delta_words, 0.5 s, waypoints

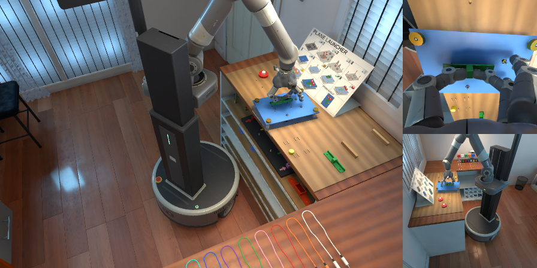R 358 1061 1137, 4 100 1, 97 -4 26, 8, tips 0 -17 157, 30 95 176, 0 15 160, -30 96 176. Base. Camera 1955, -4 76 65, 100 5 0

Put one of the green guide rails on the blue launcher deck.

R right 1 down 16 near 1 tipaway 2 cw 1 tipleft 1 close 8t500507497i500501500m500490495r500500500 B500500500
